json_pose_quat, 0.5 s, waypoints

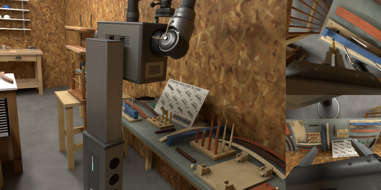R 315 38 654, 0 0 -100, 0 100 0, 110. L 419 715 143, 0 0 -100, 5 -100 0, 10. Base. Camera -744 -962 667, 65 71 -27, 74 -67 5
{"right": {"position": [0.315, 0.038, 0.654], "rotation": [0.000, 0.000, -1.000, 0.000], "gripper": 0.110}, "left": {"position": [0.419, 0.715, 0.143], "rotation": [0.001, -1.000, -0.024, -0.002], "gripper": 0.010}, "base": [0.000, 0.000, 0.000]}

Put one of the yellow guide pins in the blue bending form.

{"left": {"position": [0.422, 0.714, 0.116], "rotation": [-0.001, -1.000, -0.024, 0.002], "gripper": 0.000}}
